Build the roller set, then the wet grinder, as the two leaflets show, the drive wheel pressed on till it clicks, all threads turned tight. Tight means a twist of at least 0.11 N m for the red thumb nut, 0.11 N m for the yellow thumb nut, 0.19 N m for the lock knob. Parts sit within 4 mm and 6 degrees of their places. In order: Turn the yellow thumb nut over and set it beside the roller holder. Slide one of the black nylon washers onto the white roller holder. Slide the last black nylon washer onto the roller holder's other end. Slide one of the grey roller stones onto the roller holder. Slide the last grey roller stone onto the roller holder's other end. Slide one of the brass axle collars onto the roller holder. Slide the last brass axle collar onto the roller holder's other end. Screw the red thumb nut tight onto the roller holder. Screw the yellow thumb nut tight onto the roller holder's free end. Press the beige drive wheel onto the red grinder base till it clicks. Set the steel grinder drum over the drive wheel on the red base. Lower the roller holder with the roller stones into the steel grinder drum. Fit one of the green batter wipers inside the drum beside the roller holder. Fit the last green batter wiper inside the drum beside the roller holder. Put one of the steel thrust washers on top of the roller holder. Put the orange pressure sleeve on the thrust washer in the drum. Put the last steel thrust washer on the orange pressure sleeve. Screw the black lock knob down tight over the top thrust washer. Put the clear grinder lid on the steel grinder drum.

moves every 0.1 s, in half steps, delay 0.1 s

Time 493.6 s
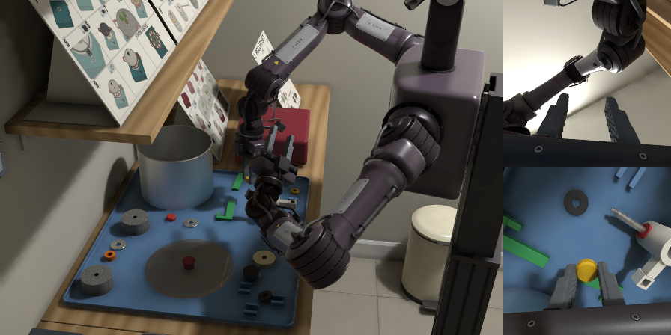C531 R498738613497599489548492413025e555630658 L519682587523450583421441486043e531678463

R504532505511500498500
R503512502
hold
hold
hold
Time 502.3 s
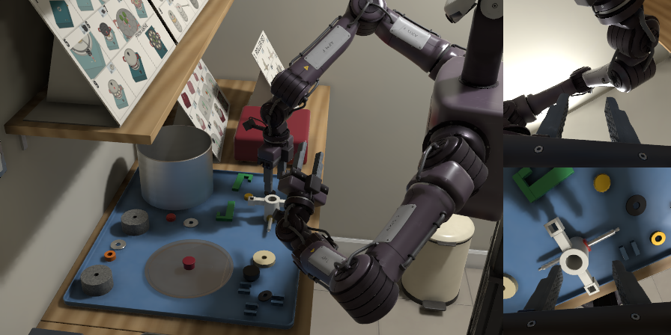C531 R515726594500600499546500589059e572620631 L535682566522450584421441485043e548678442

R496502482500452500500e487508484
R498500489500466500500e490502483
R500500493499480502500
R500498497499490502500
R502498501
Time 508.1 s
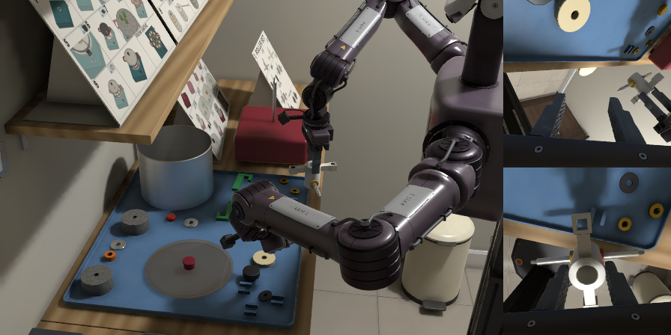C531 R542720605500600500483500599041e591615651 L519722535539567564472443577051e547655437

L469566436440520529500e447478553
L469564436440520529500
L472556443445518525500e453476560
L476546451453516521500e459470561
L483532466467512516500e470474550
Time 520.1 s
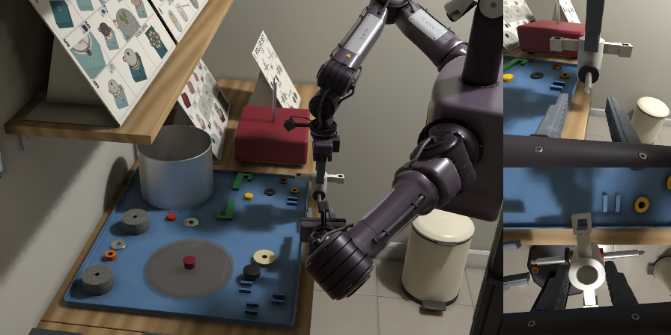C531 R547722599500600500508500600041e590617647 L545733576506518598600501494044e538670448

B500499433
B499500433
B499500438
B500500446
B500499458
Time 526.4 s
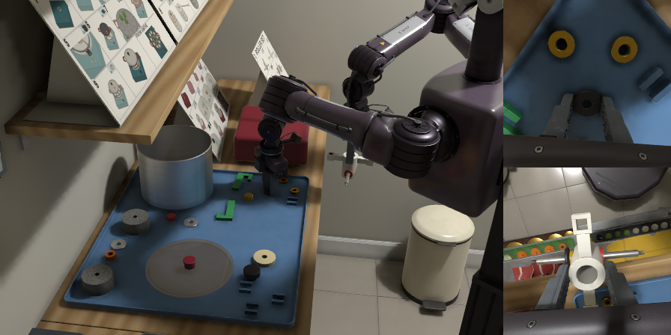C531 R570722623499600500475499403041e629629660 L513752623500600499547500412033e518646557

hold
hold
L502488497
L503474495503498500500
L510460490513492499500
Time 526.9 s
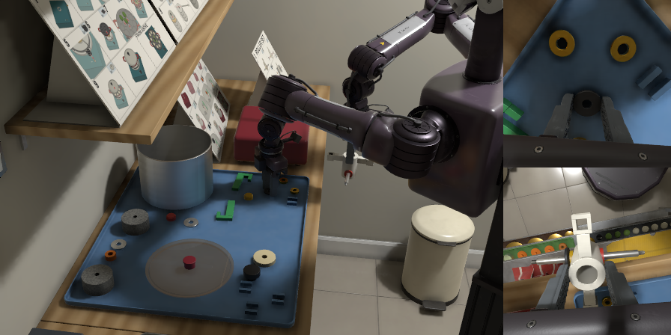C531 R570722623499600500475499403041e629629660 L513750623500600500548500412033e518645557

L518454481522486496500
L525460471536478491500
R501496496 L533474464546472486500
R493496495 L539484462552470483500
R485498497500498500500 L542488461554470479500
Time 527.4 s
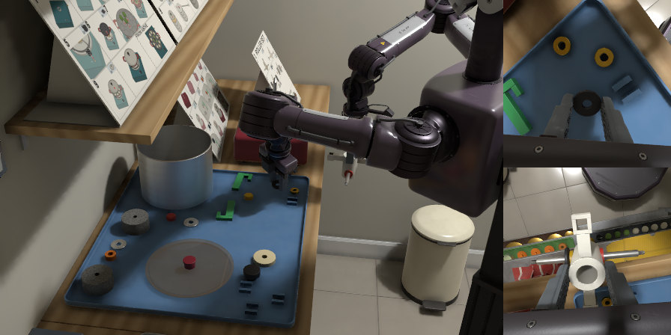C531 R569722623499600500475499403041e629629660 L520741616503595531564522427033e507642532

R472498497500494500500 L543490460555470475500
R461498497500492500500 L542488459554472472500
R449498496500490500500 L543486457554474469500
R442498495500488500500 L541486456555476468500
R446496496502490501500e455496470 L541484456554480465500
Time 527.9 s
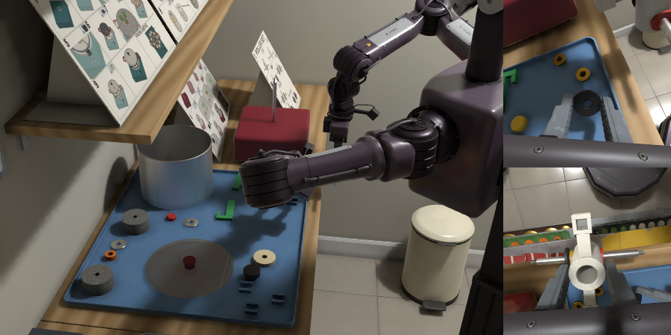C531 R560722622500600499481499402041e622629656 L530738607509569571585532459033e508656491

R455496498500492503500e464496474 L542484454554482462500
R471496499499494502500e476500483 L541484456554486462500
R486498500500496500500e482502487 L540484457551490463500
R494498501e490500493 L539486469545494468500
L536488487539498473500
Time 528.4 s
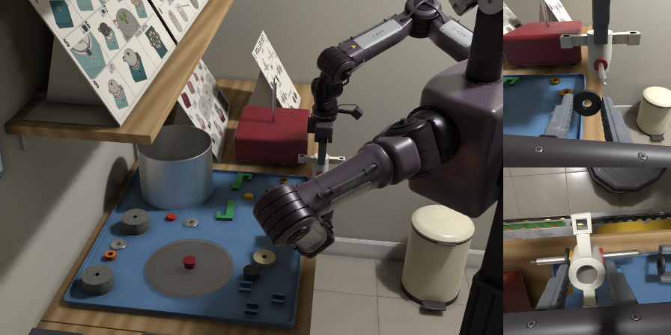C531 R549722621500600500488500401041e613628650 L541733593510518598599510488033e516664476

R503498500499500502500 L529494508526500481500
R503498500 L518496523514502490500
L511498523
L507498515501500498500
hold
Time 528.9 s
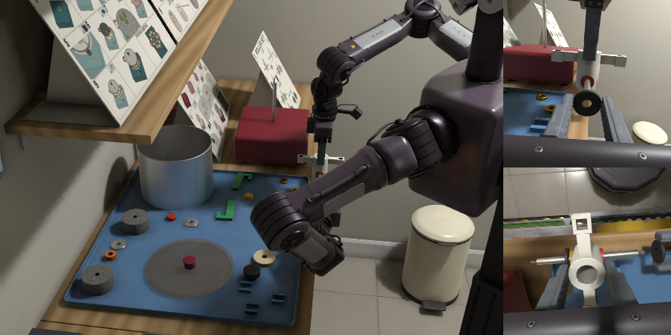C531 R548722621499600499488499401041e613628650 L546731596511500599599500489033e514674484

hold
hold
hold
L503500502
hold
R504498501 L503498500
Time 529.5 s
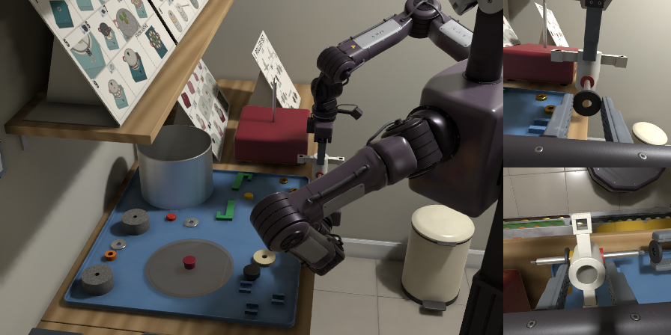C531 R548722621499600499488499401041e613628650 L546731597511500599599500489033e514675485

hold
R504498501
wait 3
L503500502
L504500505
L504500508
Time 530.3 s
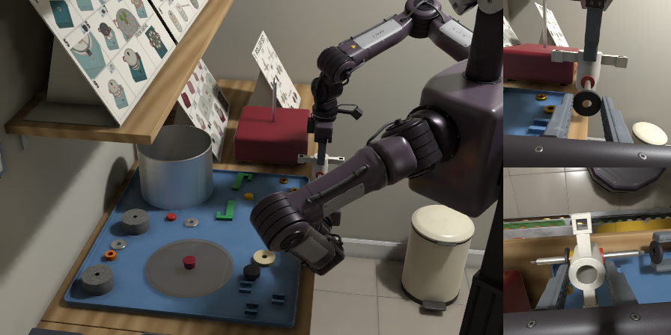C531 R549722621499600499488499401041e614628651 L546731597511500599599500489033e514675485

L506500509499500502500
L506498509
L505498511
L505498511
L504498512
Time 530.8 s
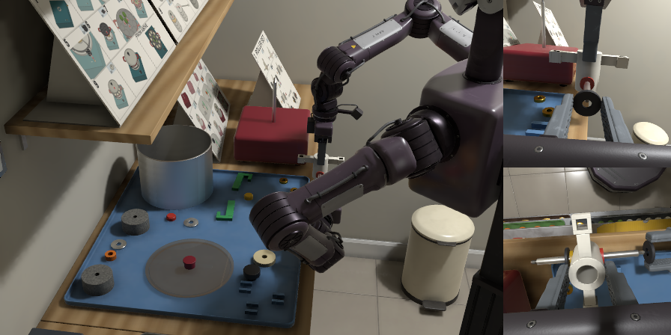C531 R549722621499600499488499401041e613628651 L546732600511501599599500489033e514676487

L504498515
L506500516
L506498516
L506498516
L506500519
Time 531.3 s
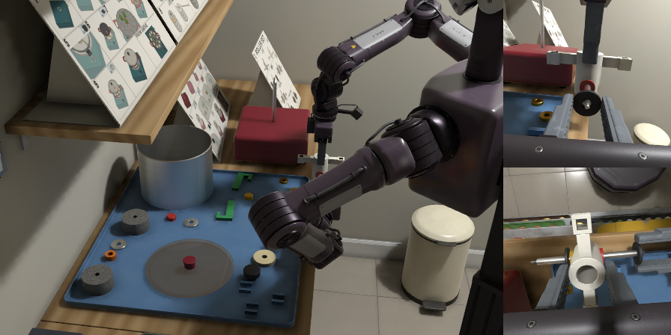C531 R549722621499600499488499401041e613628651 L547732604511501599599500489033e513678489

L505500523
L507498527
R503496500 L507498532
L506498529
L505498523
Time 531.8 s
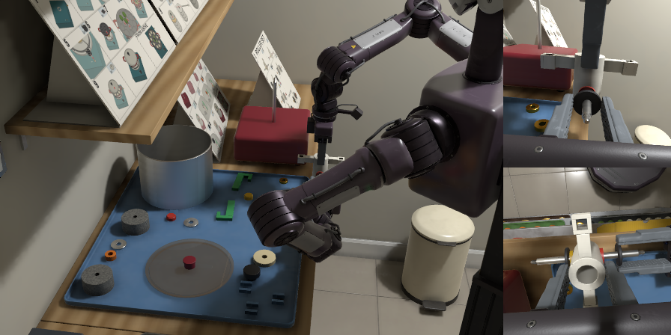C531 R549722621499600499488499401041e613628651 L548732611511501599599500489033e513680495

L506498516
L504500508
L503500502
hold
hold
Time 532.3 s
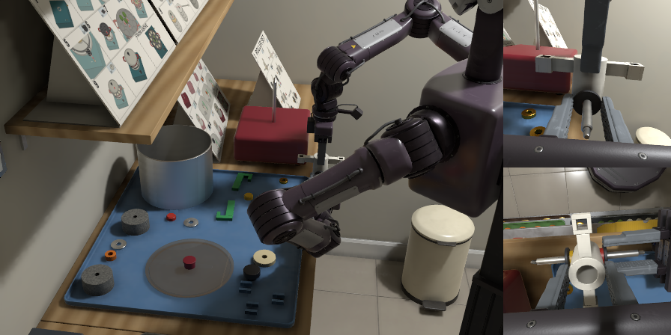C531 R549722621499600499488499401041e613628651 L548732615511501599599500489033e513682498

hold
hold
L503500502
hold
hold
L504498501
hold
L504498501500500500512
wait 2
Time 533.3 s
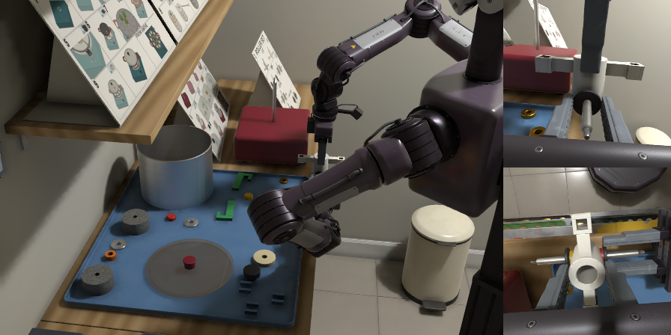C531 R549722621499600500489500401041e613628650 L548732615511501599599500489033e513682498

hold
hold
hold
hold
L500498493
L500498483
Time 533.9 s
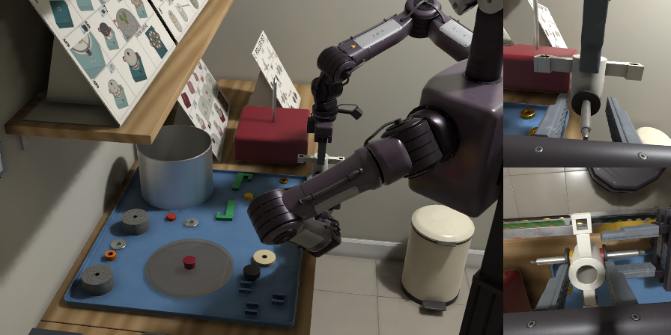C531 R549722621499600499488499401041e613628651 L548732615511501599599500489045e513682498

L500498466
L496498450
L486500441497500500500
L473500441494500498500
L452500451487498498500
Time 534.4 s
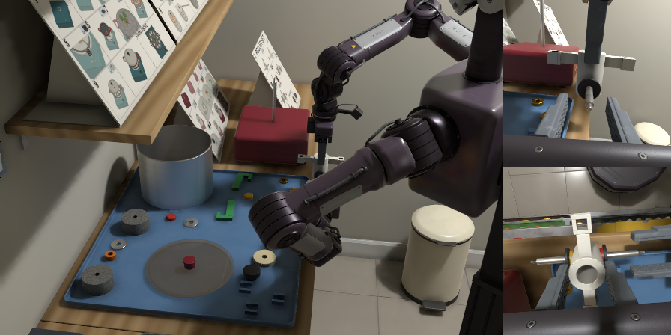C531 R549722621499600499488499401041e613628651 L545732603511502599599500489045e513678489

L429500465481494496500
L410500478475492494500
L397502486467492494540
L392502487467490494540
L390502486467488494540
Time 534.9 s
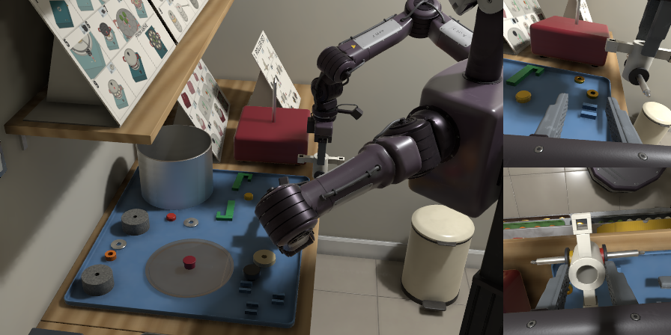C531 R549722621499600499488499401041e614628651 L522733595505525597600493497045e516663474

L390502486467488494540
L390502486467488494531
L390502486466488496500
L390502486466488496500
L393502485467486494500
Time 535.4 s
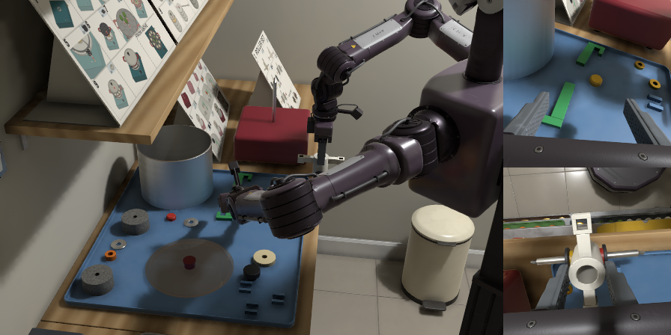C531 R549722621499600499488499401041e614628651 L494734591498550587599488510089e518657470

L392500482468486497500e473488542
L391500484468486497500e471486555
L391500484468484497500e468490566
L394502483468484497500e467490577
L392500482467484498500e464486592
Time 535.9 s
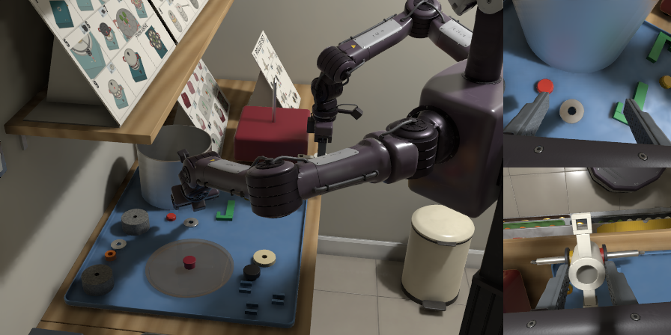C531 R549722621499600499488499401041e614628651 L459734586490576565595488529089e511654482

L391498481468484500500e472484605
L395498482470484501500
L407498483473484500500
L424498485476486500500
L448500490483490500500
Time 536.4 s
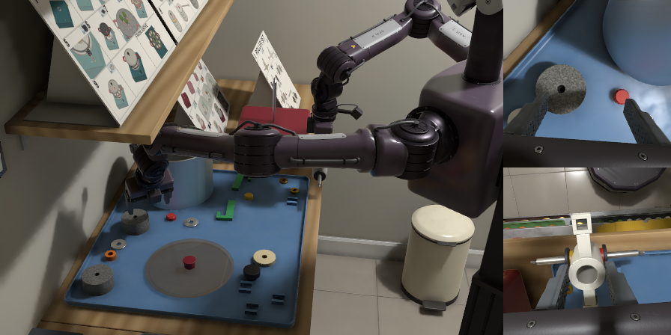C531 R548722621499600499488499401041e614629651 L430734580484590540589496545089e504650509

L472498495490496503500
L491496496495498504500
hold
L505500496
hold
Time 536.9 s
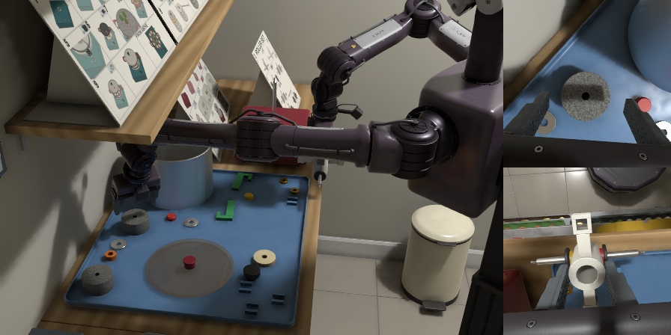C531 R549722621499600499488499401041e614629651 L424734579482593533588500548089e505652524

hold
hold
hold
L510496497
L511494495
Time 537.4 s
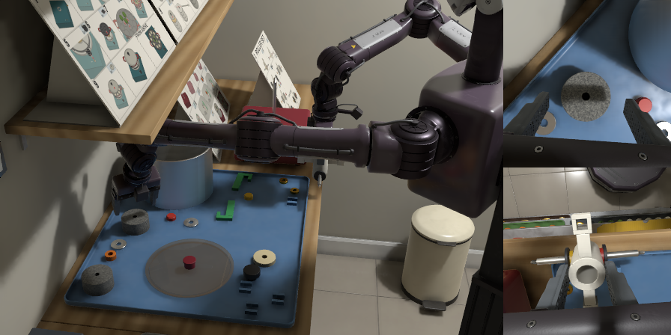C531 R549722621499600499488499401041e614629651 L424734579482593533588500548089e505652524

hold
hold
L506498499
hold
L506500499
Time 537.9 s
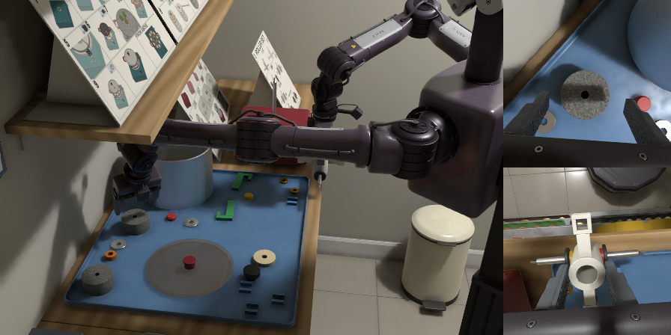C531 R549722621499600499488499401041e614629651 L424734579482593533588500548089e505651523

L506506499
L503518502
L499534504
L499542509500502500500
L500542507
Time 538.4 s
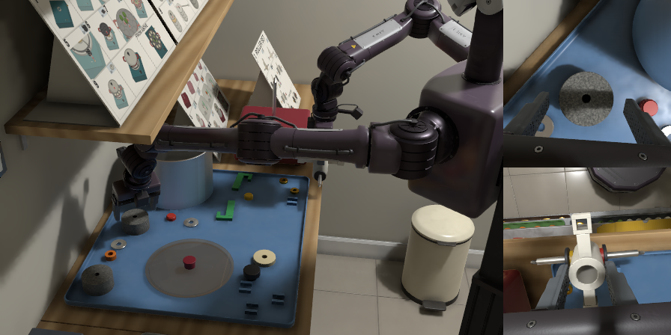C531 R549722621499600499488499401041e614629651 L423740580482593533588500548089e505655527

L501536506
L503528502
L507518500
L508508499e505512506
L508504499500500500460e502506501
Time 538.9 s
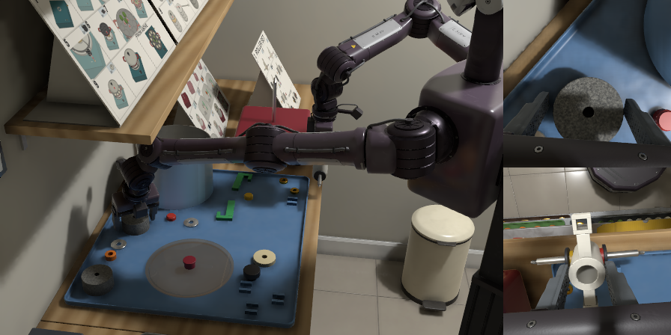C531 R549722621499600499488499401041e614629651 L422749582482593533588500547089e509665537

L510498497500500500460e502504501
L510496497500500500460e502506504
hold
hold
L510496497500500500460
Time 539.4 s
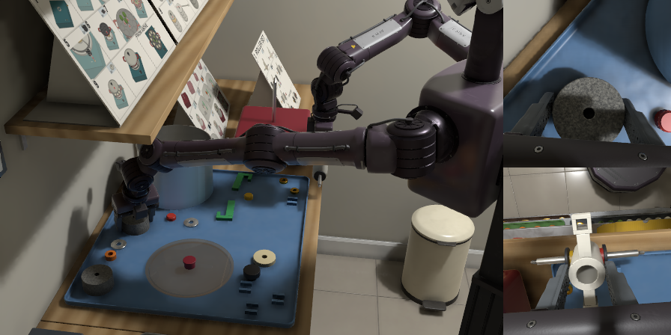C531 R549722621499600499488499401041e614628651 L421750582483593533588500547072e509665537

L510496497500500500490
L510496497500500500490
L510496497500500500490
hold
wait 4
L512494496
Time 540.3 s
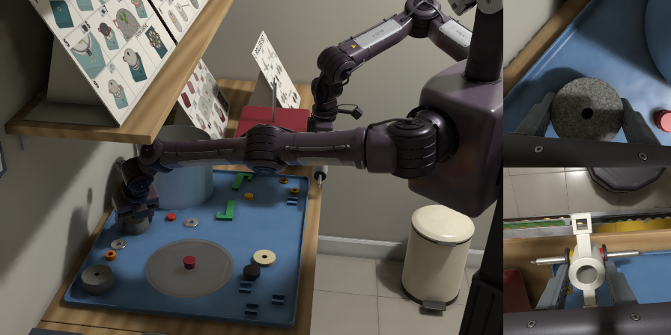C531 R549722621499600499488499401041e614628651 L421750582483593533588500547072e509666537

hold
hold
hold
R497496498500502500500 L511484495500498500500
R487498494500506500500 L513472495501496498500
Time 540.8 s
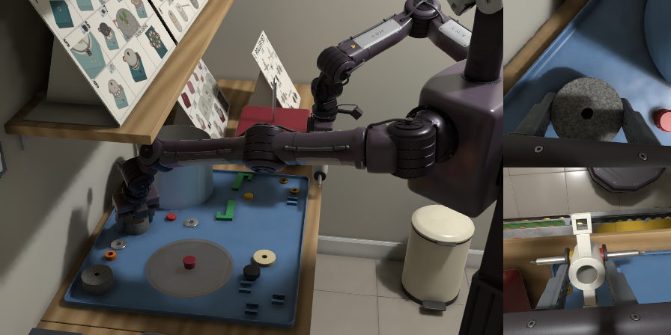C531 R548722621499600499488499401041e614628651 L422750582483593533588500547072e509665536

R472498485500510500500 L518450496506490495500
R458496480500516500500 L528434495510482485500
R447496477502520501500 L539434493515470476500
R441498475502522501500 L551448494518462468500
R443496477499522502500 L561460494519456462500
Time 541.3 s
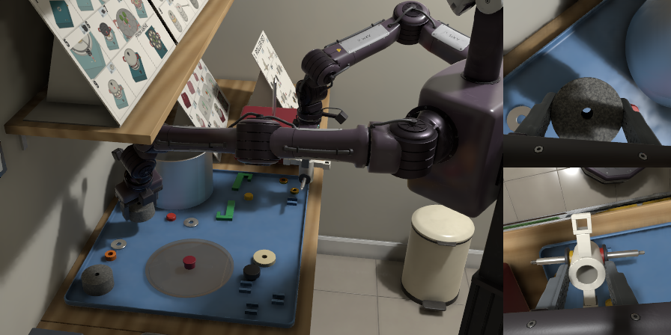C531 R537722616500600500475500403041e605631644 L427737581489592538577483562072e505654525

R451496480499518502500 L571466494519454460500
R468496487502512501500e469504458 L585468494517454456500
R484496491502508501500 L598470494515454454500
R495496497 L603474493512456452500
L601478493510458451500
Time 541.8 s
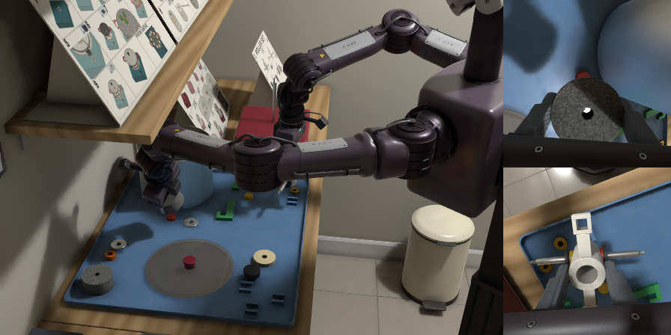C531 R526722612499600500462500407041e596633633 L445730580503586551536452580072e505653501

L594488496510458448500
L586496497508460447500
L580498498504460446500
L576498497502462445500
L577498496502464445500
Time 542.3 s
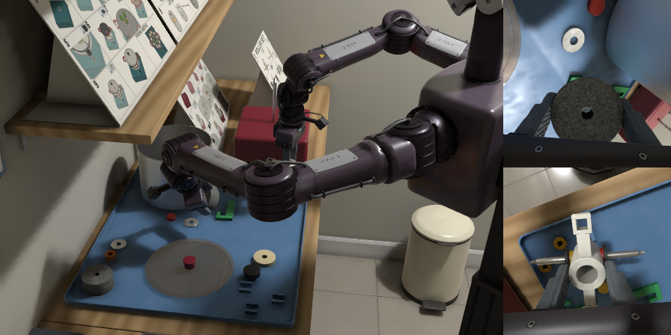C531 R526722612499600500462499408041e596633633 L471727579521575563471444577072e510657484

L577496496501466444500
L577496496496468443500
L574496496495470442500
L574496496493470441500
L575498495493472441500
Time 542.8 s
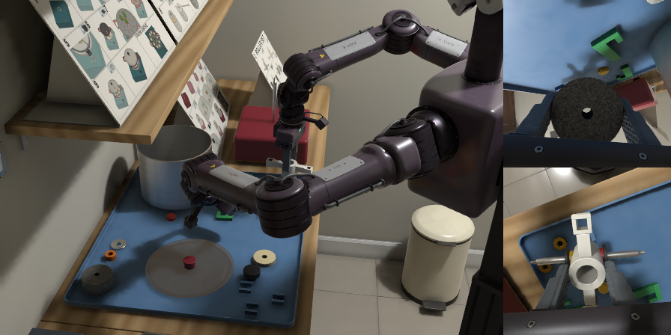C531 R526722612499600500462499408041e596633633 L491727579537560571425474561072e516659475

L575496495490476441500
L573496493489478440500
L572496495486480441500
L572496495484482440500
L570496495482484438500
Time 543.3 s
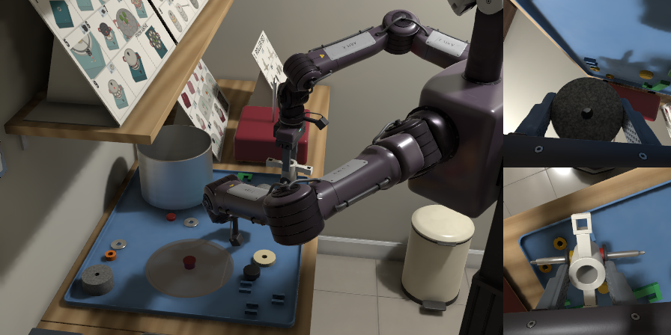C531 R526722612499600500462500408041e596633633 L511727578550543575414528542072e520659469

L564498496482486438500
L551502497481488440500
L538506498480490439500
L519508501478494438500e488526524
L502508504477496439500
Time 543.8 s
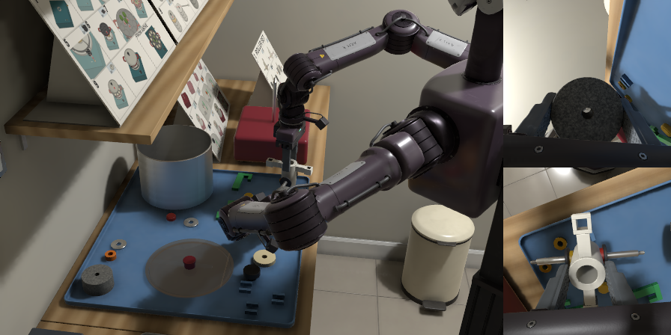C531 R526722612499600500462500408041e596633633 L524728577561523576442578523072e520661468

L483506507476498441500
L474508509476500444500
L474506519479502451500
L481504526483502461500
L495500531490502476500
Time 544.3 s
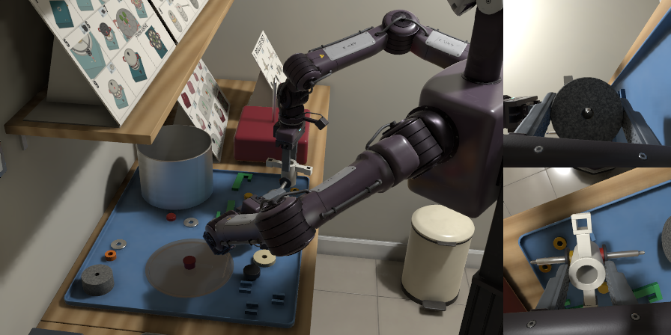C531 R526722612499600500462500407041e596633633 L518731581568504573491599504072e517672477

L507498532494502488500
L510496524
L508496513
L505496506
hold
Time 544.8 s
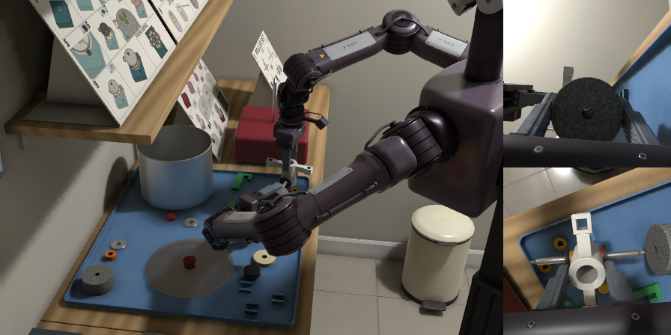C531 R526722612499600500462499408041e596633633 L519731587569501572499600499072e515677483

hold
hold
L504498501501500498500
hold
L504496501500500500500
L505496503
